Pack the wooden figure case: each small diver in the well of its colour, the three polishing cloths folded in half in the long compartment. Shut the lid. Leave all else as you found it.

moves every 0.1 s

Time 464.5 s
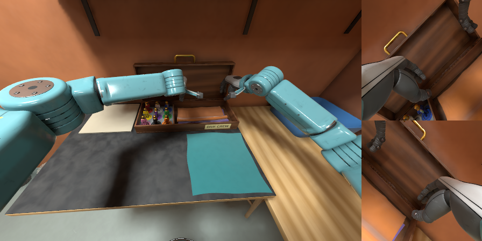C543 R554577379493593537482463591030t515524624i521569625m504569625e606566286 L502577376503593537492538408030t515475624i521431626m504430625e434537299 E497543

R501487485 L501488486
R501489487 L501489487e496490499
R501492490 L500493489
R500495493 L500496492
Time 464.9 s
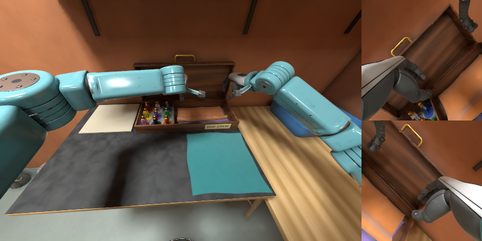C543 R554572373493593537482463591030t515524624i521569625m504569625e609564284 L502572370503593538492538408030t515475624i521431626m504430625e432534299 E497543

R500498496 L500498497
hold
L501500500
hold
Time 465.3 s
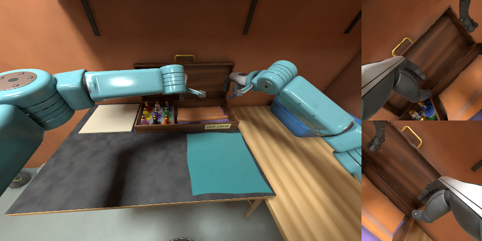C543 R554572372493593537482463591030t515524624i521569625m504569625e609564284 L503572370503593538492538408030t515475624i521431626m504430625e432533299 E497543

hold
B497500500
B488500500
B476500500
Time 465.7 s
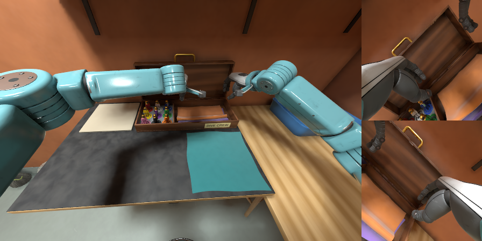C543 R554572372493593536482463591030t515524624i521569625m504569625e609564284 L503572369503593537492537408030t515475624i521431626m504430625e432533299 E497543

B464500500
B454500500
B446500499
B440500499
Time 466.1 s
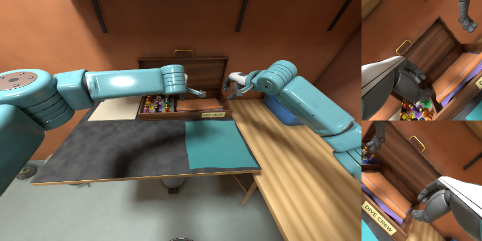C543 R554572372493593536482463591030t515524624i521569625m504569625e609564287 L503572369503593537492538408030t515475624i521431626m504430625e431533302 E497543

B437500500
B436500500
B438500500
B442500500
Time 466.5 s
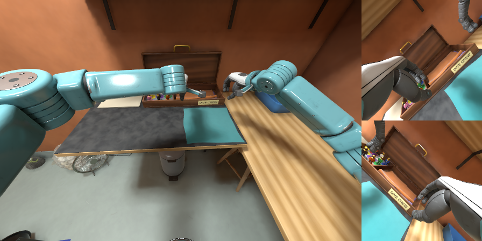C543 R554572372493593537482463591030t515524624i521569625m504569625e609564287 L503572370503593538492538408030t515475624i521431626m504430625e431533302 E497543

B448500500
B457500499
B468500499
B479500500
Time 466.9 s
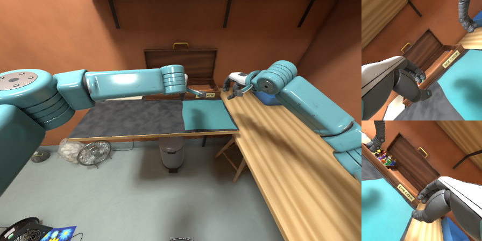C543 R554572372493593537482462591030t515524624i521569625m504569625e609564284 L503571370503592538492538408030t515475624i521431626m504430625e432533300 E497543

hold
hold
hold
hold
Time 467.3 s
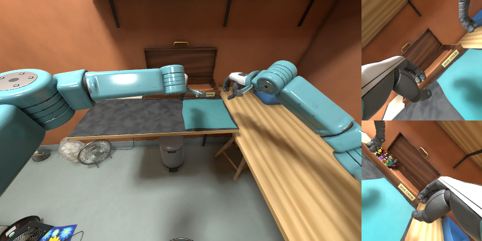C543 R554572372493593536482463591030t515524624i521569625m504569625e609564283 L503572369503593537492538408030t515475624i521431626m504430625e432533298 E497543

hold
hold
hold
R502502497502500500500t500497500i500503500m500503500 L501502497502500500500t500502500i500498500m500498500
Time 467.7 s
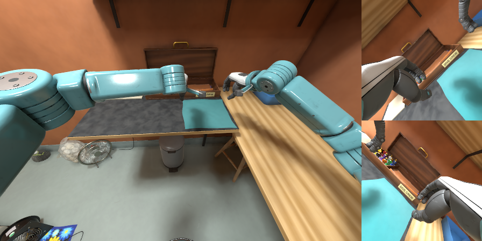C543 R554572372493593537482463591030t515524624i521569625m504569625e609564284 L503572369503592538492538408030t515475624i521431626m504430625e432533299 E497543

R503503493504500501500t500491500i500509500m500508500 L502503492504500500500t500508500i500492500m500493500
R506506487506500502500t500486500i500514500m500514500 L504507487506500500500t500513500i500487500m500487500
R508508483508500502500t500486500i500513500m500514500 L505510484508500499500t500517500i500483500m500484500
R509511480509500502500m500509500 L507512481510500499500t500516500i500485500m500485500
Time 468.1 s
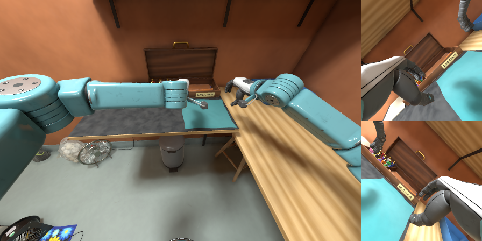C543 R557574367491588546483453587058t515511624i521583625m504584625e614567277 L504575364504588547493547412058t515489624i521416626m504416625e430536299 E497543

R509513479510500502500 L507514479510500499500
R509514479510500502500 L508516478510500499500e504511501
R509515480510500502500 L507517479510500499500
R509517481510500502500 L507517481510499500500
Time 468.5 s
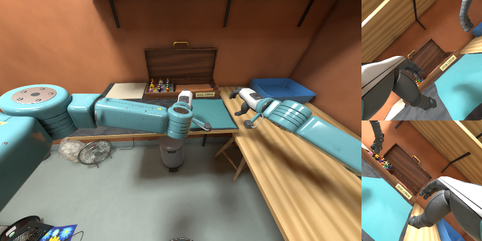C543 R561580359489580558484441579062t515508624i521585625m504585625e622571264 L507581356505580560494560420073t515497624i521409626m504409625e431541299 E497543

R508519481509500502500 L506519482509499500500
R507520483508500502500 L506520484508500499500
R506521485507500502500 L504522486507500499500
R505523489506500501500 L504524489506500500500e510516499
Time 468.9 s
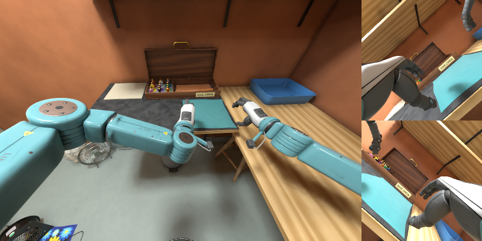C543 R563587353486574566486432572062t515508624i521585625m504585625e625575252 L509588350506573568494568427073t515498624i521409626m504409625e435549299 E497543

R504524492504500500500 L503525492504500500500e509514499
R502526495502500500500 L502525496502500500500
R501526498e494514491 L500526498
R500526500e493514493 L499525500
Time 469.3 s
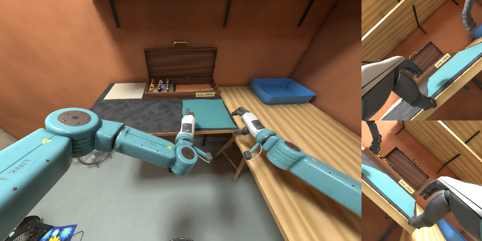C543 R564597350486571569486430570062t515508624i521585625m504585625e623581246 L510598348506571570495571429073t515498624i521409626m504409625e438555299 E497543

R500526500e492514494 L500525500
R500524500 L500524500
R500521500 L500521500
R500516500 L500516500
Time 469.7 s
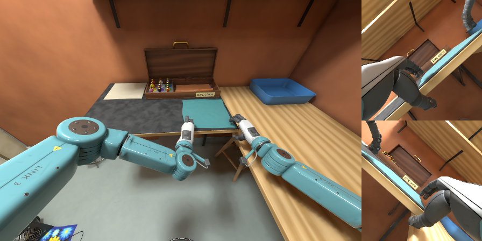C543 R564608350486571569486430570062t515508624i521585625m504585625e620587243 L510609348506571570494571429073t515498624i521409626m504409625e440561297 E497543

R500512500 L500511500
R500508500 L500508500e498511496
R500507500 L500507500e497513496
R500506500 L499507500
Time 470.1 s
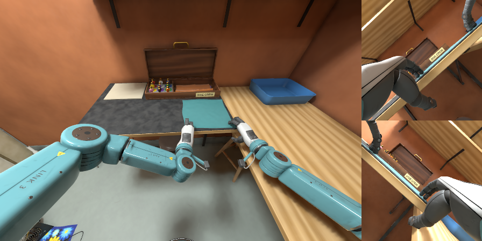C543 R564611351486571569486429569063t515508624i521586625m504586625e618589242 L510612348506571570495571429073t515498624i521409626m504409625e439566296 E497543

R500505500 L500505500
R500506500 L500505501
R500507501i500499501 L500506501
Li500502500m500502501
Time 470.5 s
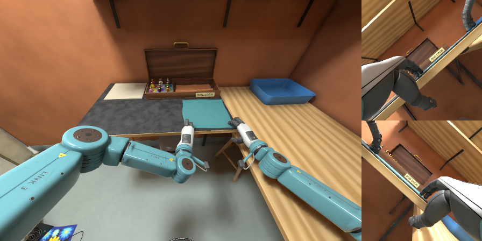C543 R564612351486570570486429569065t515508624i521588625m504588625e617591242 L510613348506570571495571430076t515498624i521407625m504407625e440567296 E497543

Li500503500
Rm501497500 Li500504500m500504501
Ri500497500
Ri500496500m501496500 Li500505500
Rm501496501 Lm501504500
R500506500i500495501 L500505500i500505500m501505500
Rm501495501 L500505499i500505501m501505501
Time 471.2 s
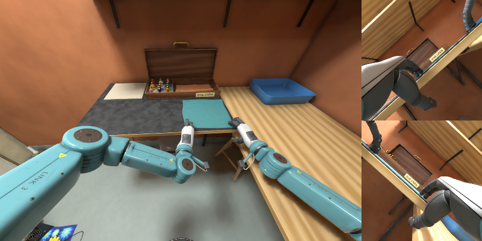C543 R564612350486570570486428568065t515508624i521588626m504588625e617591241 L510613348506570572495572431075t515498624i521408625m504407625e440567296 E497543

R499506499
Ri500494500 L500505498i500506501m500506501
R499506499 L500505498
Rm500494500 L500505498i500507501m500507500
R500506498i500493499m500493499 L500505497i500508501m500508500
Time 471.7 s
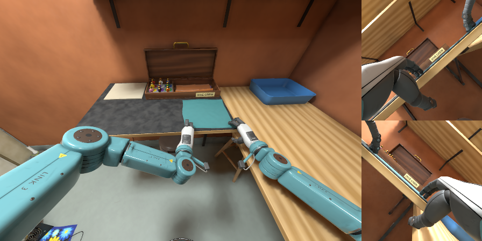C543 R564612350486570570486428568065t515508624i521588626m504588626e617591241 L510613348506570572495572431076t515498624i521407625m504406626e440567295 E497543

R500506497
Ri500492499 L501504496i500509500m500509499
R500506497i500492500m501492499
R500505497m501491499 L501505496i500510500m500510499
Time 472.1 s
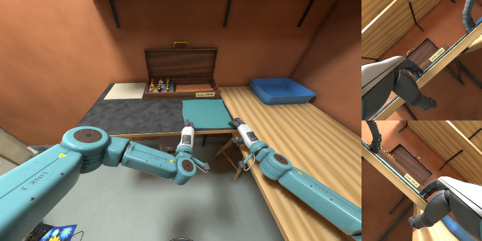C543 R564612349486570570486429569065t515508624i522587625m504589626e617591240 L510613347506570571495572430075t515498624i521408625m504408625e440568295 E497543

R500505496m501490499 L500505495
Ri499491500
R500505497m500489498 L500505495
R500505497 L501505495i500510500
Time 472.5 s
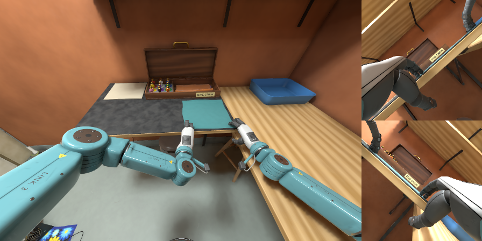C543 R564612349486570570486429569065t515508624i521587625m504588625e617591240 L510613346506570571495572430074t515498624i521408625m504408625e439568295 E497543

R500506496m500489498 L501505495m500509499
R500506496 L501505495i500510501
R500506496i500491501m500489499 Lm500509500
R500506496 L501506495
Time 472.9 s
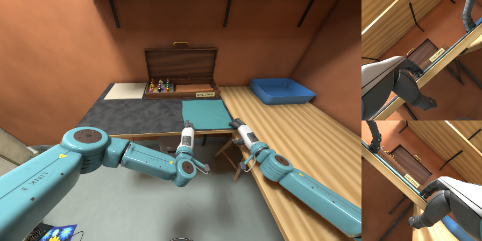C543 R564612348486570570486428568064t515508624i521587625m504587625e618591239 L510613345506570572495572431074t515498624i521409625m504409625e439568295 E497543

R500506496m500488498 L501506495
R500506496i500490500 L501506495
L501506495
R500506496 L501505494
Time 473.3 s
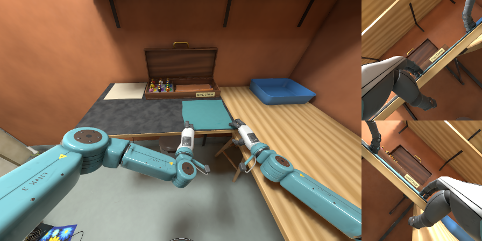C543 R564612348486570570486428568064t515508624i521586626m504586625e618591239 L510613345505570572495572431074t515498624i521408625m504408626e439568295 E497543

Li500511500m501510499
R500507496i500490499m501489499 L501506495
R501507496 L501506495
R500507496 L501506494
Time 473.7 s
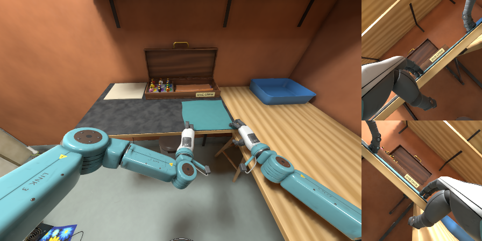C543 R564612347486570570486428568063t515508624i521586625m504586625e618591238 L510613344505570572495572431073t515498624i522409625m505409625e439568295 E497543

R500506496
R500507496 L501506495m500509499
R500507496 L501506495
R500507496 L501506494i499510501
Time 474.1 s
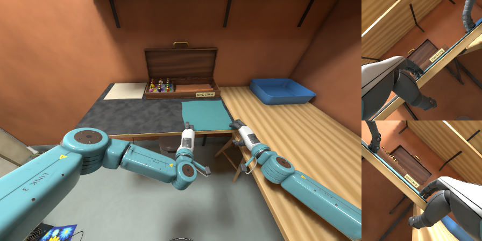C543 R564612346486570570486428568063t515508624i521585625m505586625e618591238 L510613343506570572495572431073t515498624i521409625m505409625e439568295 E497543

R500507495 Le498506497
Rm500488499 L501506495m500509499
R500507496 L500506495e497508496
R500507496 L500506495i499511500
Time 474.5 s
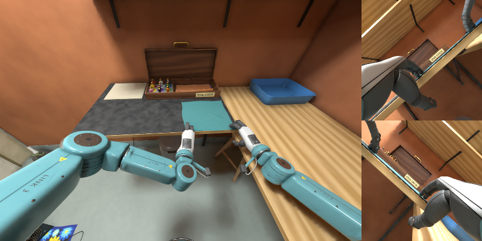C543 R564612346486570570486428568063t515508624i521585625m504586626e618591237 L510613342506570572495572431074t515498624i521408626m504409625e439571294 E497543

R500507496 L501506495
R500507496m500488498 L501506495i500512500
R500507496 L501506495
Lm500509499
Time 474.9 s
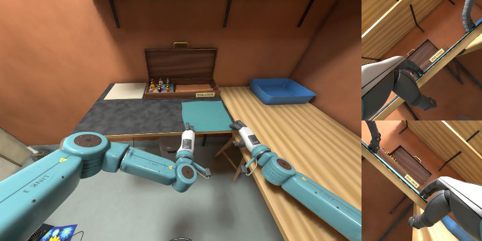C543 R564612345486570570486428568063t515508624i521585625m504586626e618591237 L511613342506570572495572431074t515498624i521409625m504409625e438571294 E497543

Ri501492500
hold
Lm500509500
hold
R500507497m500487497 L501506496i500512500
R500507496 L501506495
hold
R500507496 L501506495
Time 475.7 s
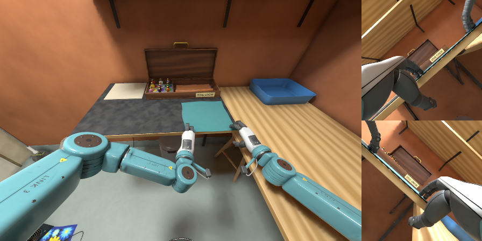C543 R564612345486570570486428568063t515508624i522585625m504586625e618591236 L511613341506570572495572431073t515498624i521409625m504409625e438571294 E497543

R500507496i499492499 L501506495
R500507495 L501506494
Rm500488498
R500507496i500493500 L501506495
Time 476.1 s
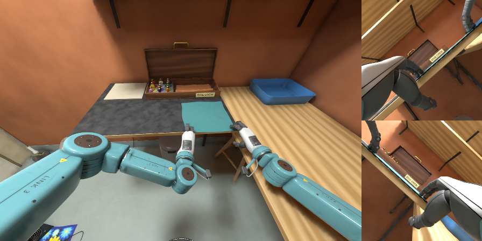C543 R564612344486570570486428568063t515508624i521585625m504586625e618591236 L511613341506570572495572431073t515498624i521409625m504409625e438572294 E497543

R501507496i500493500 L501506495
R501507496 L501506494
R500507496 Lm500508499
R500507496 L501506495
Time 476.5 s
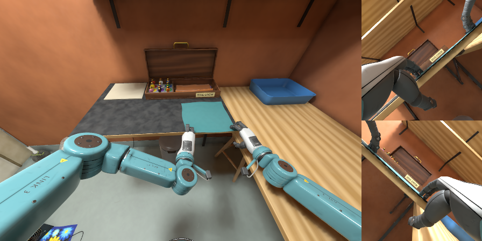C543 R564612344486570570486428568063t515508624i521585625m504586625e618590235 L511613340506570572495572431073t515498624i521410625m504410625e438572294 E497543

R500507496 L501506495i500511500
R500507496 L501506495
R500507496 L501506494
R500507495
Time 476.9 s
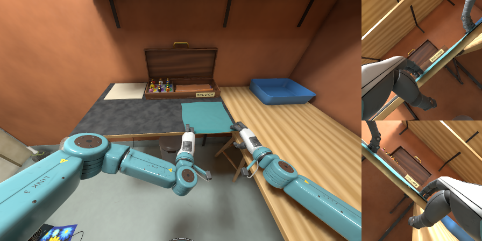C543 R564612343486570570486428568063t515508624i521585625m504586625e618590235 L511613339506570572495572431073t515498624i521410625m504410625e438572294 E497543

Ri500493500 L501506495
R501507496 L501506495
R500507496i500493501 L501506494m500507499
R500507496i500493501m501488499 Li500510500
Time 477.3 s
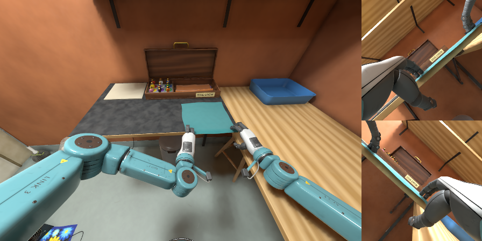C543 R565612342486570570486428568063t515508624i521586625m504586625e619590234 L511613339506570572495572431073t515498624i521410625m504410625e439572293 E497543

R500507496 L501506495
R500507496 L501506495m500507500
R500507496 L501506495m500507500
R500507496 L501506495e499506498
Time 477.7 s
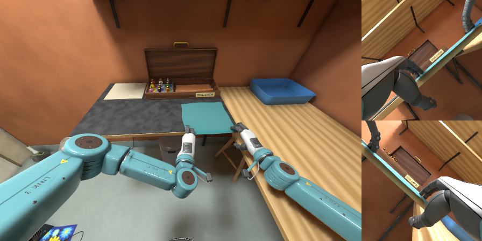C543 R565612342486570570486428568064t515508624i521587626m504587626e619590233 L511613338506570572495572431073t515498624i521409625m504409625e438572293 E497543

Ri499491499m500487498 Le498507497
Rm500486498
Li500511501
hold
Rm501486497
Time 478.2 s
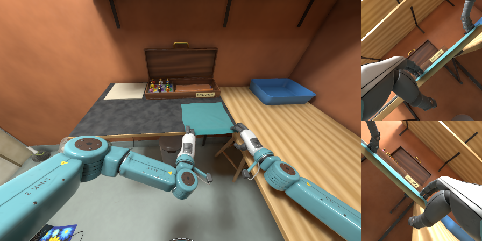C543 R565612342486570570486428568063t515508624i521585625m504586626e619590233 L511613337506570572495572431073t515498624i521410626m504409625e438574293 E497543

R500507498t500501500i500496500m500492499 L500505498t501497500i500505500m500503500
R500505499 L500503499t501492500i500506500
R500503500t500504500i500497500m500497499 L501501500t501490500i500507500
R500501501t501508500i500495500 L501499501t500490500i500509500m500505500
R500500502i500495500m500497500 L501499502t500491500i500510500m500507500
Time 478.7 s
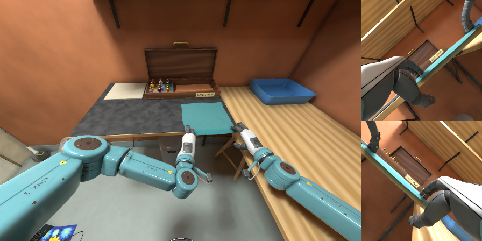C543 R564612342486570570486429569059t515511624i521585625m504586625e619589234 L511612337505570571495571430063t516489624i521412625m504410625e438573293 E497543

R500500502t500506500i500494500m500497500 L500499502t500491500i500511500m501508500
R500500502t500504500i500494500m500496500 L500499502t500503500i500503500m501504500
R500500502t500504500i500494500m500496500 L500499502i500502500m500505500
R500500502t500504500i500494500m500496500 L500500502t499504500i500503500m500505500
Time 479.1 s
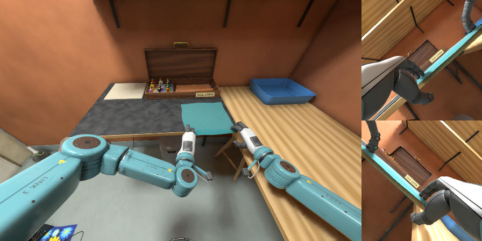C543 R564611342486571569486429569049t515517624i521581625m504582625e620589235 L511611338506571571494571430055t515486624i521417625m504415625e437573293 E497543

R500500502t500504500i500494500m500496500 L500499503i500501500m500501500
R500499502i500494500m500496500 L500499503t500495500i500503500
R500499502t500503500i500494500m500496500 L500498503t500498500m500502500
R500499502500500500500t500504499i500494499m500496500e502497504 L501498503t500496500i500505500m500505500
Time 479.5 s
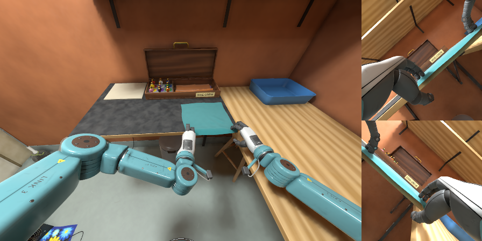C543 R564610343486571569486429569041t516521624i521577626m504578625e620588236 L511611339506571570494571429052t515485624i521420625m504416625e437572293 E497543

R500500502t500505499i500494499m500496500 L501498503t500497500i500505500
R500500502t500506499i500493499m500496500 L501498502t500496500i500505500m500505500
R499499502t500506499i500493499m500496499 L500498502t500496500i500505500m500505500
R500499502t500506499i500492499m500496499 L500498502t500496500i500505500m500505500
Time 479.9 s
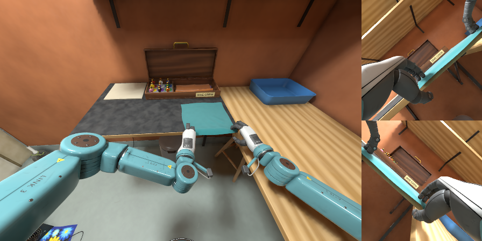C543 R564609344486571569486429569031t516527623i521572625m504573625e620588237 L511610340506571570494571429042t515481624i521425625m504423625e437571294 E497543

R500499502t500506499i500492499m500496499 L500498503t500496500i500505500m500505500
R500499502t500505499m500496500 L500498502t500496500i500505500m500505500
R499499502t500503500 L500498502t500496500i500505500m500505500
R499499502t500503500i500495499m500496500 L501498502t500496500i500505500m500505500
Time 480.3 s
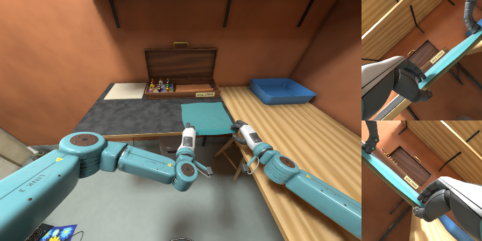C543 R564608345486571569486429569020t516533622i521567624m504569624e620587238 L511609341506571570494571429032t515477624i521431626m504429625e437571294 E497543

R500499502t500501500 L501498503t500496500i500505500m500505500
R500498502i500497500m500498500 L500497503t500496500i500506500m500505500
Rt500501500i500496500m500498500 L500497502t500495500i500505500m500505500
R500498502t499495502i500502501m500500501 L500498502t500495500i500506500m500506500e501495502
